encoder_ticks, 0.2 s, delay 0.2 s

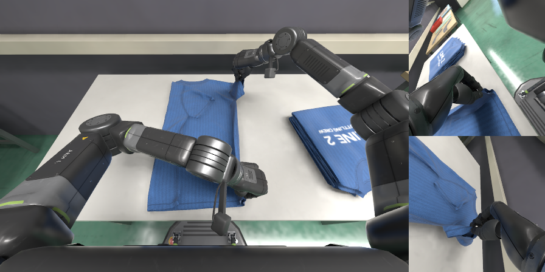R joints 84 35 -72 72 91 -55 -43, 651 -144 150, 32 -2 -95, 35 93 10, 0, tips 14 41 125, 24 50 126, 2 49 127, -13 47 122, -28 49 109. L joints 70 10 -83 130 57 -73 25, 204 -115 87, 0 0 -100, 1 100 0, 0, tips 15 -40 125, 21 -53 127, 5 -49 126, -12 -47 122, -28 -49 110. Torso joints 257. Base. Head 0 52. Camera 103 -1 533, 56 0 -83, 0 -100 0
2999,2446,1231,2864,3085,1425,1554,0,14,41,125,24,50,126,2,49,127,-13,47,122,-28,49,109,2839,2166,1099,3529,2691,1221,2337,0,15,-40,125,21,-53,127,5,-49,126,-12,-47,122,-28,-49,110,257,0,0,2048,2049,2639

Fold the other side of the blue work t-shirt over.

3015,2397,1219,2866,3056,1429,1580,0,17,63,116,20,38,121,5,41,123,-13,48,122,-28,49,109,2839,2221,1113,3576,2707,1225,2328,0,21,-85,98,19,-26,113,5,-35,118,-12,-48,122,-28,-49,110,257,0,0,2048,2049,2638
